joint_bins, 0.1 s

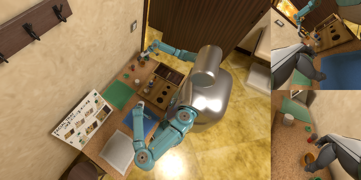R joints 38 35 -20 76 61 -69 -34, 559 -305 100, 0 1 -100, 77 64 0, 79, tips 15 0 124, 21 94 126, 4 94 126. L joints 77 75 -96 133 79 -40 -14, 330 200 163, 1 0 -100, -35 94 0, 70, tips 15 -4 125, 21 -89 126, 4 -90 125. Torso joints 367. Base. Camera 198 559 1223, 21 -41 -89, -88 -48 1

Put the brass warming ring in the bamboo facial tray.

129 126 128 122 128 131 123 211 128 128 128 128 128 128 128 128 128 128 128 128 128 128 128 128 187 128 128 128 128 128 128 128 128 128 128 128 128 128
